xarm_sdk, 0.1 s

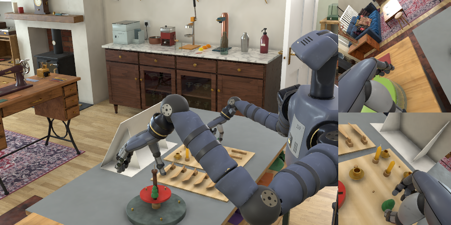R 328 -657 66, 2 21 -98, 100 -7 0, 20, tips 15 22 124, 15 70 126, 6 43 74, -10 40 66, -21 39 59. L 610 225 392, 0 0 -100, -94 34 0, 96, tips 15 12 123, 21 -106 124, 4 -106 125, -13 -107 122, -28 -104 102. Base. Camera 511 1236 930, 2 -94 -35, -100 -1 -3
right.set_servo_cartesian([327.6, -656.9, 66.1, 179.7, -12.2, 85.9])
right.set_gripper_position(177)
right.move_thumb(15.1, 21.7, 124.3)
right.move_index(15.0, 70.1, 125.8)
right.move_middle(6.4, 43.3, 74.2)
right.move_ring(-9.6, 40.3, 65.5)
right.move_little(-21.3, 39.4, 59.1)
left.set_servo_cartesian([610.2, 225.2, 391.7, -180.0, -0.1, -110.0])
left.set_gripper_position(850)
left.move_thumb(15.1, 12.0, 123.1)
left.move_index(21.1, -105.7, 124.2)
left.move_middle(4.0, -106.2, 125.3)
left.move_ring(-12.5, -106.9, 121.5)
left.move_little(-28.1, -104.4, 102.2)
base.move(0.0, 0.0, 0.0)

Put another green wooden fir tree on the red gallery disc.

right.set_servo_cartesian([327.8, -657.1, 51.6, 179.8, -12.2, 85.9])
right.set_gripper_position(117)
right.move_thumb(15.1, 25.7, 124.3)
right.move_index(15.0, 63.0, 125.8)
right.move_middle(6.3, 44.0, 73.7)
right.move_ring(-9.6, 40.3, 65.7)
right.move_little(-21.3, 39.7, 59.2)
left.set_servo_cartesian([610.2, 225.2, 391.6, -180.0, -0.1, -110.0])
base.move(0.0, -0.1, 0.0)
